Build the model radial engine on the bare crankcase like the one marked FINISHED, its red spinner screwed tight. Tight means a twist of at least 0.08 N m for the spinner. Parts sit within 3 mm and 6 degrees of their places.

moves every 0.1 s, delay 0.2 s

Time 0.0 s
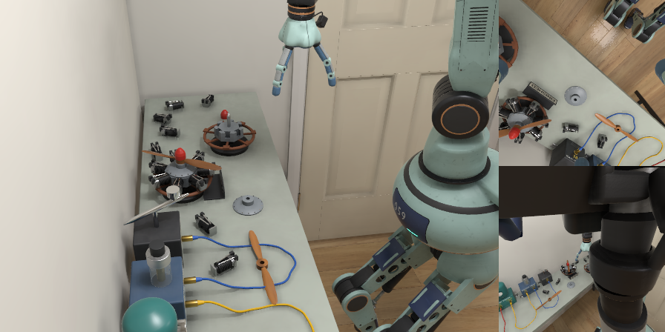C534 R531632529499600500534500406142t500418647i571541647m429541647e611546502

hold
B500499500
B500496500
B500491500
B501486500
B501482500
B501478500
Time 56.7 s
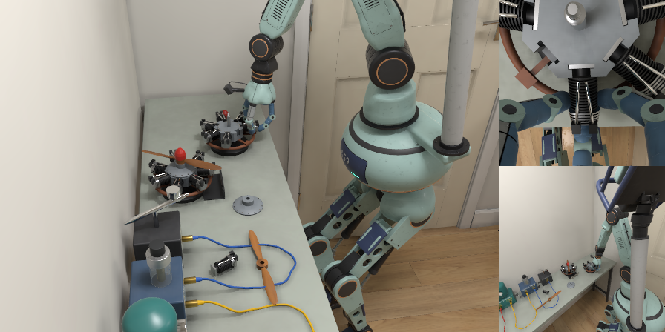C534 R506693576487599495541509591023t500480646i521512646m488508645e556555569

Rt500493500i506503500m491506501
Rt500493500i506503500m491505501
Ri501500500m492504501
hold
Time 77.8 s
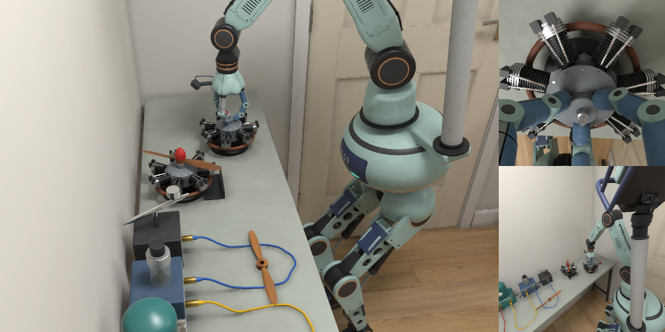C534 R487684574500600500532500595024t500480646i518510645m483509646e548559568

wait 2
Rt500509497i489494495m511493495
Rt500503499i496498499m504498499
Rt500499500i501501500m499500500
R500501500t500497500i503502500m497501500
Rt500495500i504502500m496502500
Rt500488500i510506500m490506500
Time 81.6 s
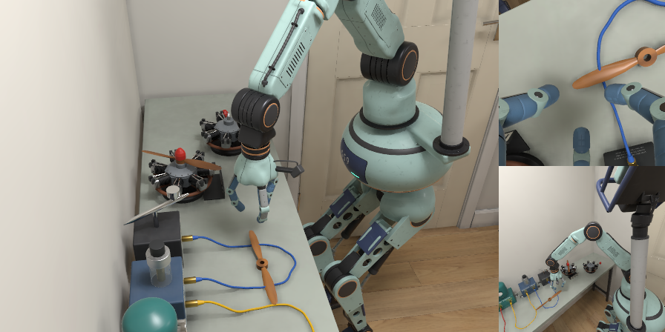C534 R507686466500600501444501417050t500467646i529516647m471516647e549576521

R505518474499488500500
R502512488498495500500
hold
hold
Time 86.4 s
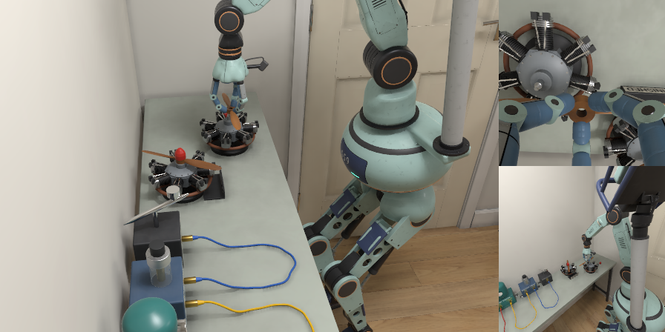C534 R489668566500600499469499405018t500483645i515507645m483509646e559553566

R497520513
R499514503i486496494
hold
R500500500500501500500
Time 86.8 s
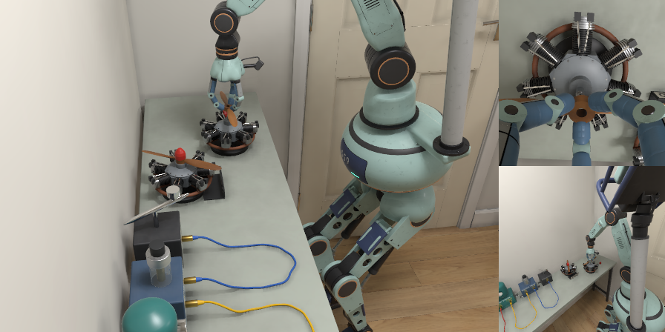C534 R488674574500600500469500405018t500483645i515507645m483509646e554556568

hold
hold
hold
R500502501
R500504501
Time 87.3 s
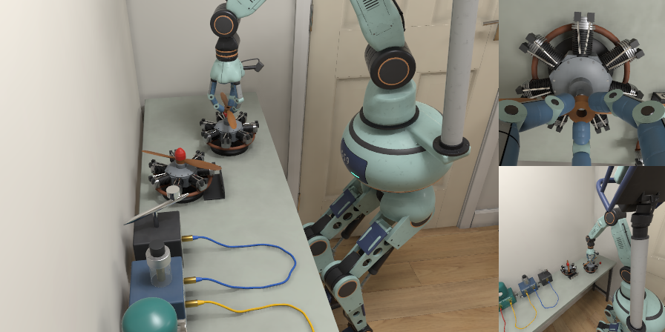C534 R488674574500600500468500405018t500484645i514507645m483509646e554556568

R500506501
R500506500i486496493m516492491
R500505500
R500505500
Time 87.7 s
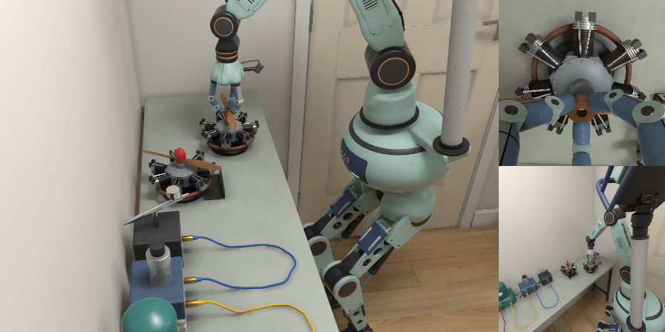C534 R487676574500600500468500405018t500484645i514507645m483509646e553557568

R500506500
R500506500
R500506500
R500507500
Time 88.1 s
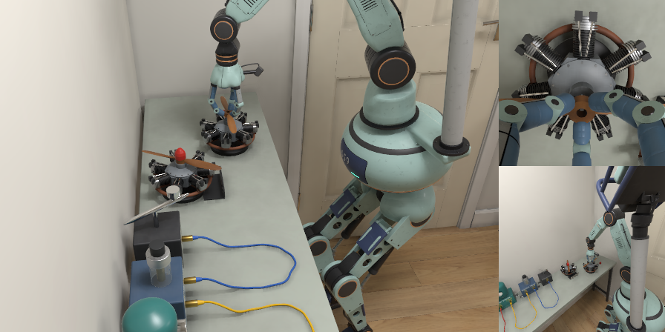C534 R487678574500600500468500405018t500484645i514507645m483509646e551557568

R500499500
hold
hold
hold
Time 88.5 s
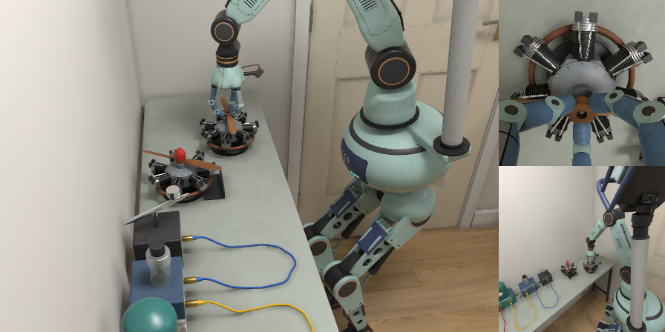C534 R488678574500600500468500405018t500484644i514508645m483510646e552557568

hold
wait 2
R500499500
R500498500
R500500500m518492491
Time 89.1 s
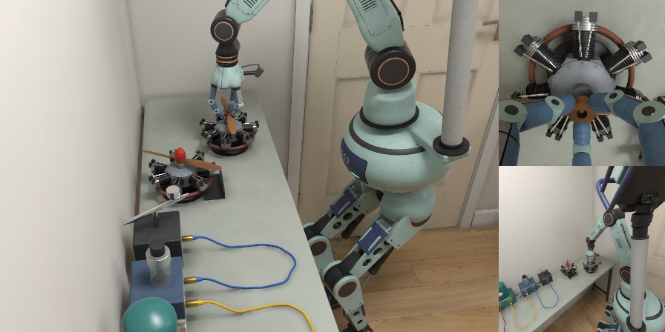C534 R488678574500600500468500405018t500484644i514508645m483510646e552557568

R500502500
R500504500
R500505500
R500506500
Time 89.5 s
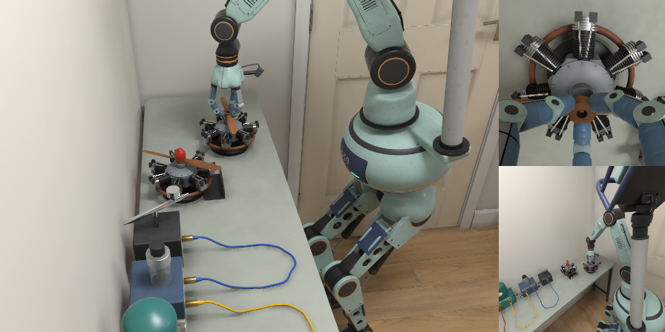C534 R488679574500600500468500405018t500484644i514508645m483510646e551557568

R500500500
hold
hold
hold
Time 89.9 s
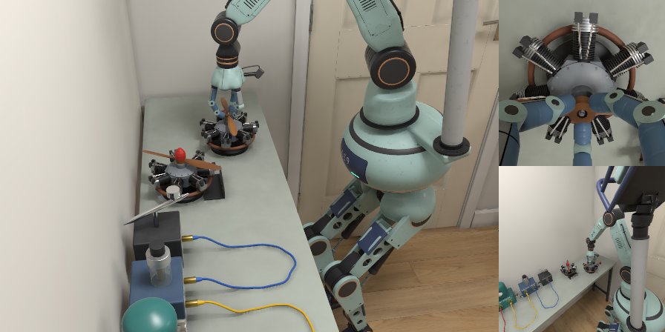C534 R488679574500600500468500405018t500484644i514508645m484510646e551557568

hold
hold
hold
R500502499
R500504499
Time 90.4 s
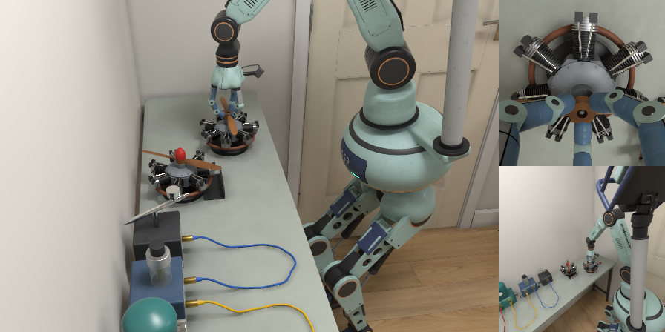C534 R488679574500600500468500405018t500484644i514508645m484510646e551557568

R499505500
R499505500t499508497i486496494m517490491
R500504500
R500504499
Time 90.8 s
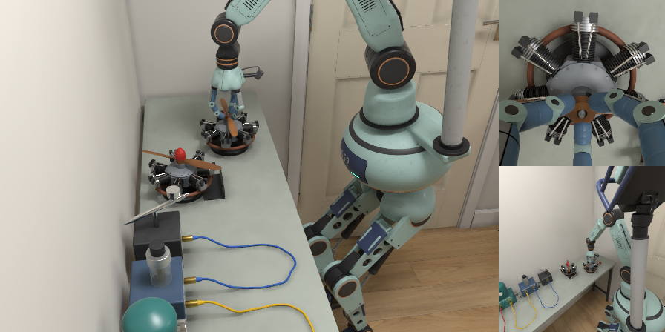C534 R488681574500600500468500405018t500484645i514508645m484510646e550558568

hold
hold
R500500500
hold
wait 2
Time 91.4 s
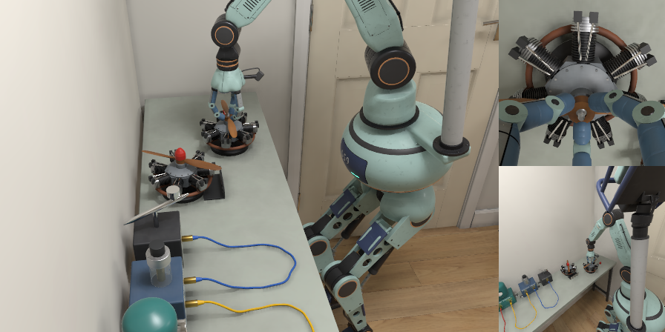C534 R488681574500600500468500405019t500483645i514508645m483510646e550558568

Rt499506497i490498496m512493494
R500501500t500502499i497499499m504498498
R499501500t500499500i501501500m499501500
Rt500497500i503502500m497502500
Rt500494500i505503500m496503500
Rt500485501i513509501m488507500
Rt500483501i515510501m491505500
Rt500489501i510507501
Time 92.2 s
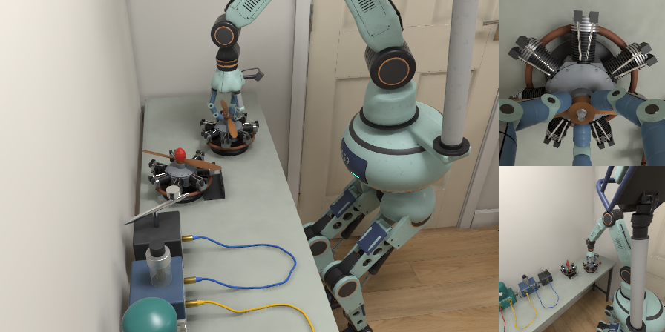C534 R488681574500600500468500405033t500476646i521511646m477513646e550558568

Rt500498500i503502500
Rt500502500
hold
hold
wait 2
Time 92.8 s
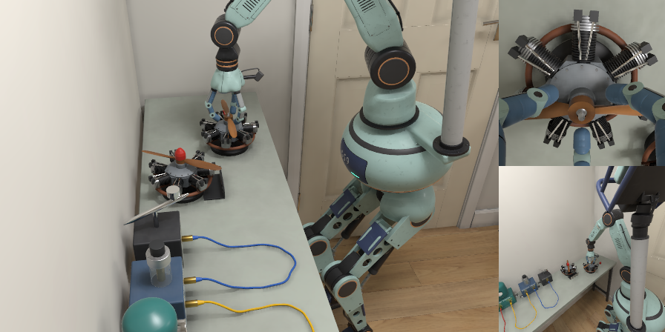C534 R488681574500600500468500405051t500467646i529517646m471517646e550558568

R500497500
R500486502
R499478509500499500500
R498482524500497500500
R496491540500495500500
R493498552500491500500
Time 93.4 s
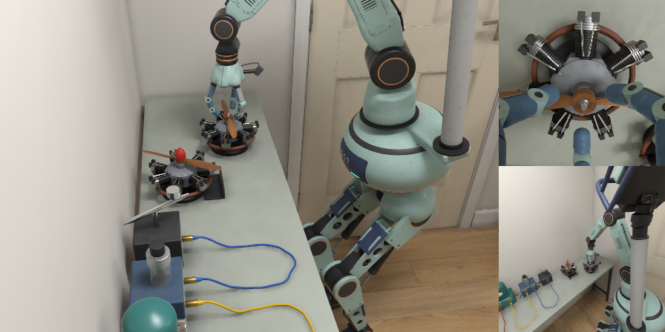C534 R487675577500600500469500405051t500467646i529517646m471517646e553556569

R493502558500489500500
R493507560501487500500
R493514557501487500500
R494527547501489500500
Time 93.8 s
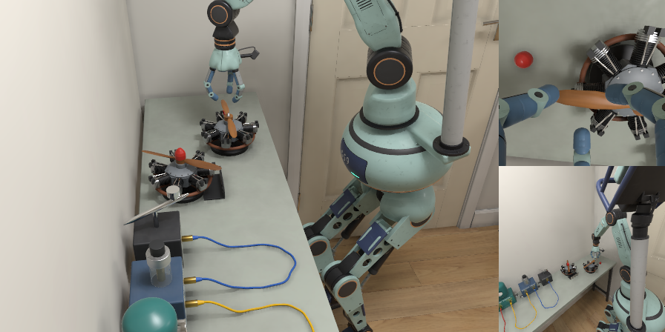C534 R485674599500600499482499402051t500467646i529517646m471517646e548559577

R496537533501491500500
R498538517501494500500
R499532506501496500500
R500518500
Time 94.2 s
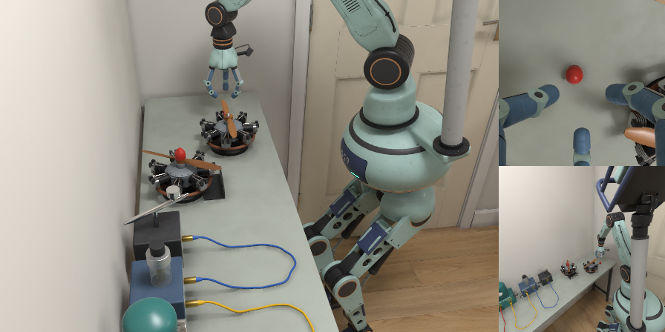C534 R483687617500600499498499400051t500467646i529517646m471516646e539567587

hold
hold
R500501500
R499508500500501501500t500504500i496498500m503498500
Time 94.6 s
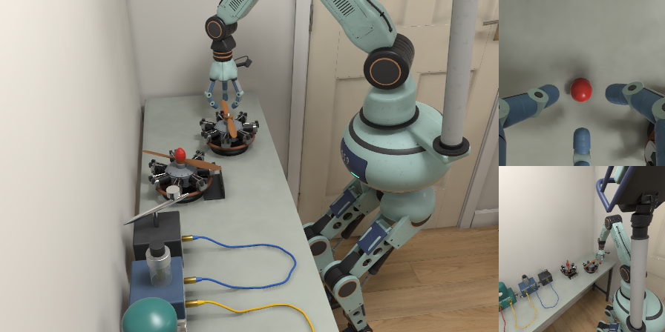C534 R483693618501600500500500400051t500467646i529517646m471516646e537569587

R499515500
R499519500
R500519500t500503499i496498499m504498499
R500515500t500499500i500500501m499500500
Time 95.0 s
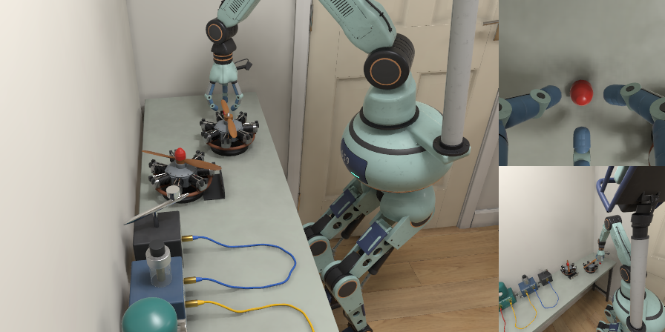C534 R482697618500600500500500400044t500471646i526515646m474515646e534572589

R501511500t500504499i495497499m505497499
R500505500t500499501i501500501m499501501
Rt500503499i495497498m504498499
R500500500t500498501i502501501m498501501
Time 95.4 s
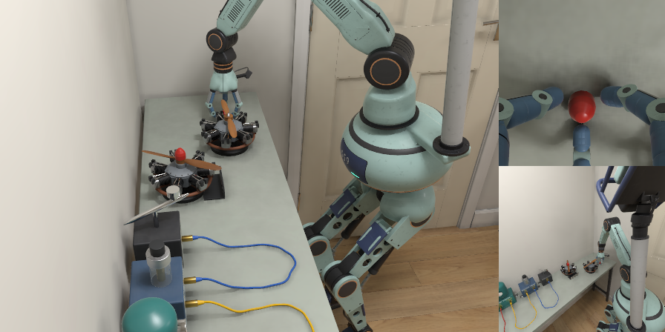C534 R483703618500600500500500400038t500473646i523514646m476513646e532574590

hold
Rt500504501i497498501m503498501
Rt500503500i498499500m501500500
Rt500506498i492496497m507496497
Rt500505500i495497500m504498500
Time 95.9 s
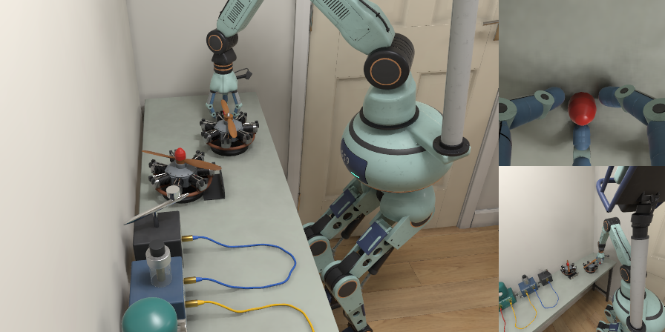C534 R482703618500600500499500400034t500475647i522512647m478513647e532574590

hold
Rt500503501i498499501m501499501
Rt500499500i501500500m503498500
Rt500501499i498499499m501499499
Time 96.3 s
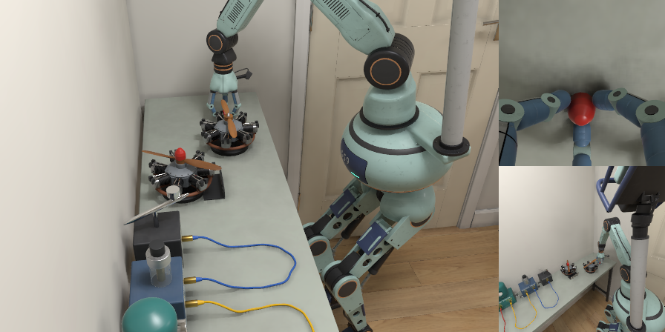C534 R482703618500600500499500400026t500479647i518510647m481511647e532574590

Rt500507497i492495496m507496497
Rt500511496i487493494m511494495
hold
R500498500m511494495
R500486500i489493495
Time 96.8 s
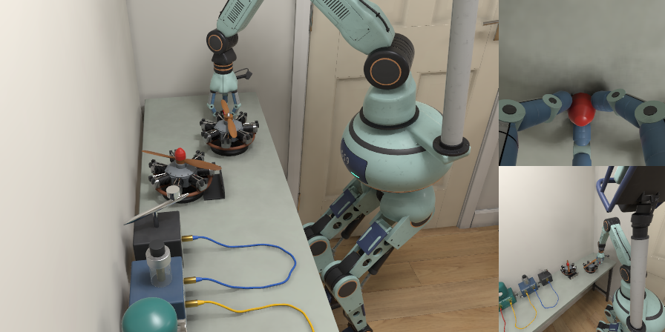C534 R482703618500600500499500400023t500481646i516510646m482510646e532574590

R500472500500499500500m512493494
R500461499500492500500t500509496i488492494
R500455496500484500500
R501454488500476500500t500510495i487492493m513492493
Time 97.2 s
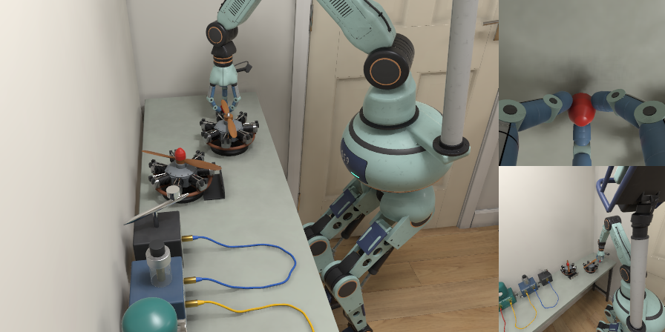C534 R483693617499600500504500400023t500481646i516509646m482510646e537569587

R503456477500469500500t500512495i485491492m515492493
R505466463500465500500m515491492
R505477452500462499500
R506488446499462499500
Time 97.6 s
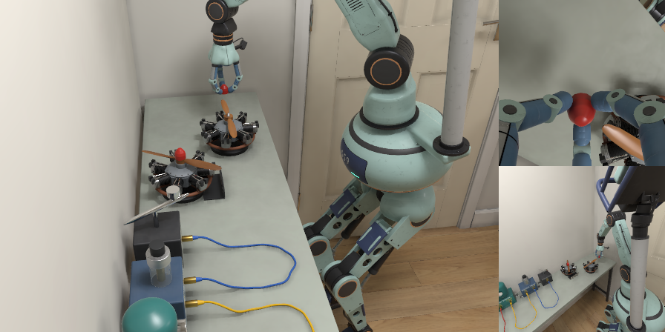C534 R484675608499600500546501411022t500481646i516509646m482510646e548560579

R506496446499465499500
R506501449499470500500
R505503455499477500500
R504505466499486500500
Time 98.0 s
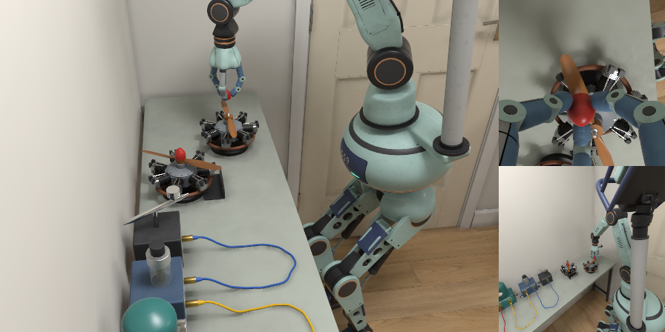C534 R486672585499600500584501446022t500481646i516509646m482510646e554556571

R503507477499493500500
R501506488
hold
hold
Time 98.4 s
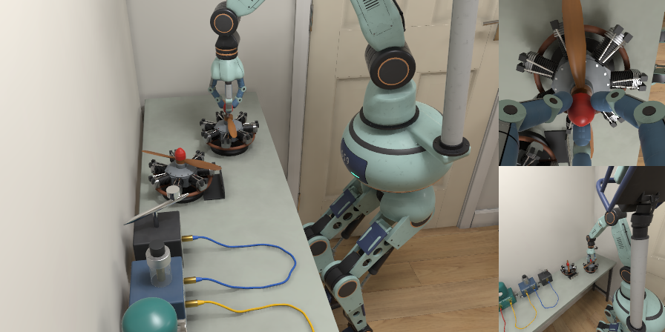C534 R487674574499600500591500459022t500481646i516509646m482510646e554556568

hold
R500500501
R500502502
R500503502
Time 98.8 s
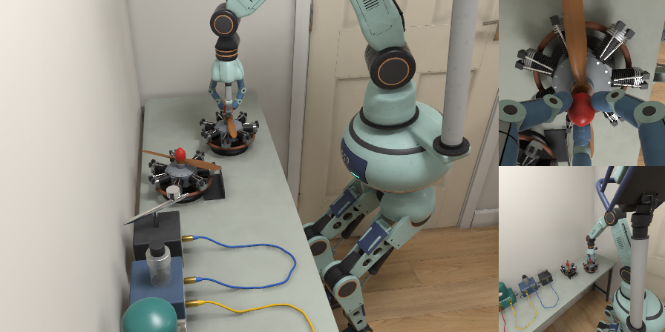C534 R487674574499600499591500459022t500481646i516509646m482510646e554556568

R500504501
R500505500
R501505500
R500504500
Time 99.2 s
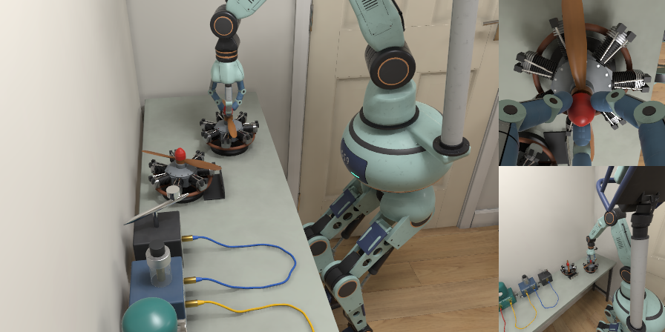C534 R487676574499600499591500458022t500481646i516509646m482510646e553556568

hold
hold
R500501500501524500500
R499501500501549500500
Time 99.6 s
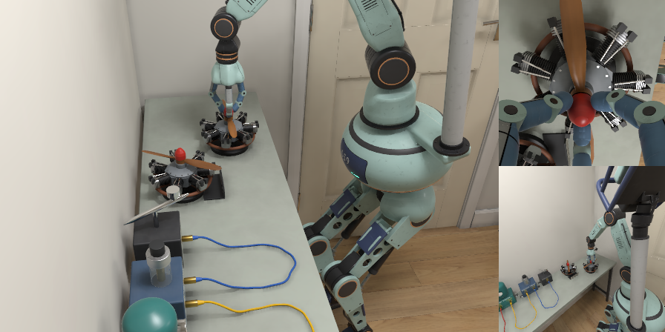C534 R487677574499600499591500458022t500481646i516509646m482510646e553557568

R499501499500559500500
R499501499500560500500
R499501500500561499500
R499501500500560499500
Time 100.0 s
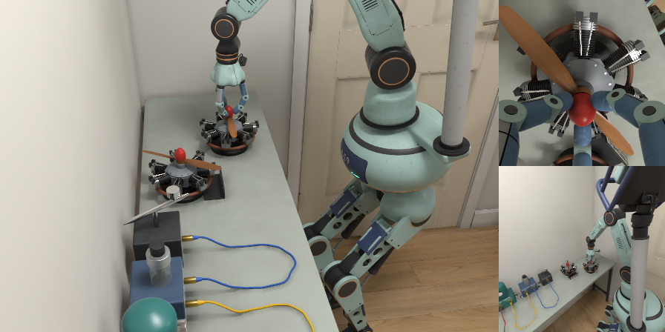C534 R487677574499600500535500406022t500482646i516509646m483511646e553557568

R498501500500560500500
R498501500500560500500
R499501500500560500500
R499501500500560500500i483492491
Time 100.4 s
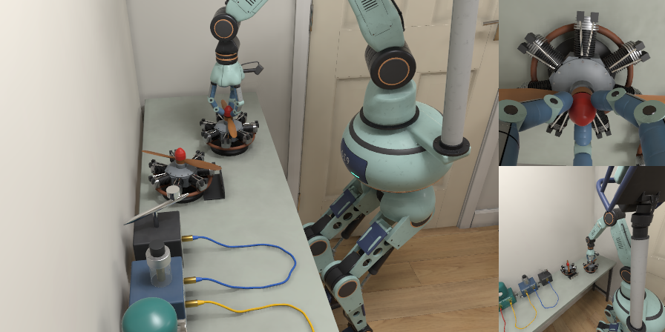C534 R487677574500600500450500414022t500481646i517509646m484511645e552557568

R499501501500559500500
R499501501500559500500
R499501501500560500500
R499501501500561500500
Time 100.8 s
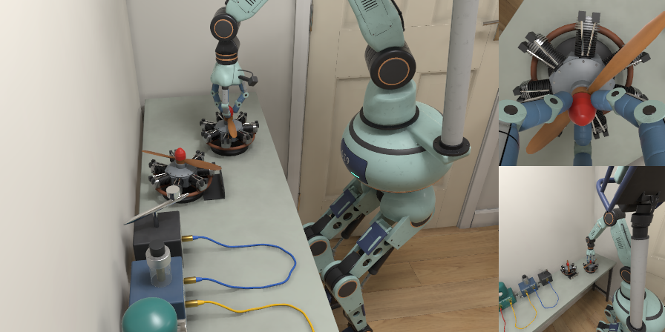C534 R487677574500600500401500484022t500481646i517509646m483511645e552557568

R499501501500560500500
R499501501500561500500t500512494i483493491m513490493
R500501501500559500500
R500501501500560500500
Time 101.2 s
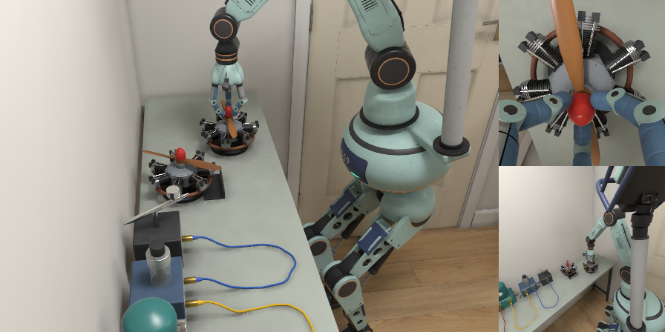C534 R487677574500600500425500567022t500481646i516508646m483510645e552557568

R500501501500559500500
R500501501500560500500
R500501500501559500500
R500501500501560500500
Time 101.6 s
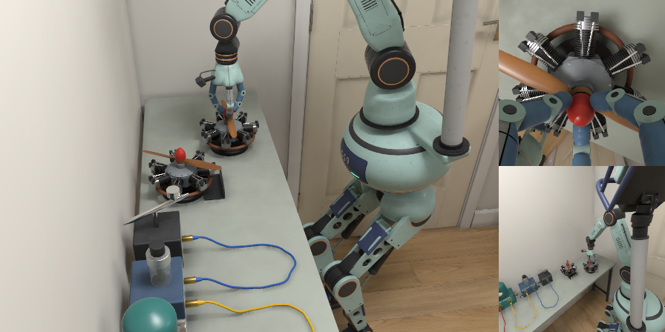C534 R487677574499600500504500600022t500481646i516509646m483510646e552557568

R500501500500559500500
R500501500500559500500
R500501500500560500500
R500501500500556500500
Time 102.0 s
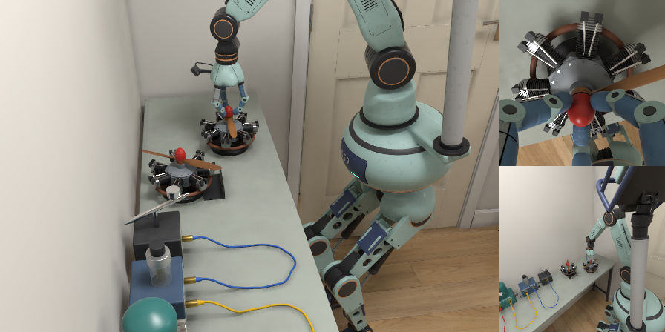C534 R487677574500600500580500560022t500481646i516509646m482510646e552557568

R500501499500535500500
R500501499500513500500
hold
hold
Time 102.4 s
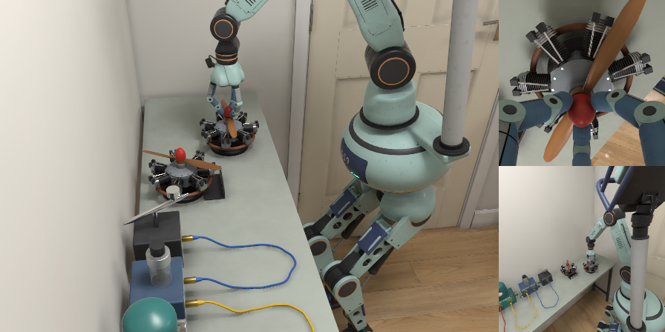C534 R487677574500600500599500510022t500481646i516509646m482510646e552557568

Rt500506498i492496497m508495497
Rt500501500i499500500m501500500
R500501499500498500500t500498500i502501500m498501500
R500501499500493500500t500496500i503502500m496502500
R500501500500473500500t500496500i503502500
R500500500500452500500t500497500i502501500m498501500
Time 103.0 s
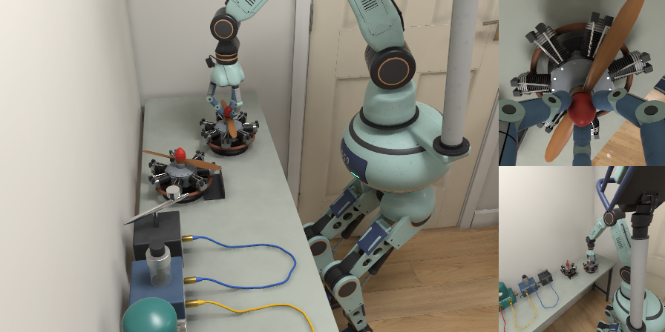C534 R487677574500600500599500514027t500479646i518511646m480511646e552557568

R500500500500442500500t500498500i503502500
R500500500500441500500t500498500m499501500
R500500500500440500500i502501500
R500500500500440500500
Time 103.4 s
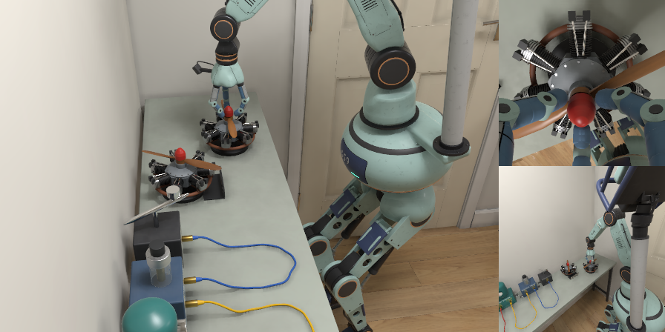C534 R487677574500600500560500580034t500475646i521513646m478512646e552557568

R500500500499440500500t500499500i501500500
R499500500499440500500
R499500500500441500500
R500500500500441500500
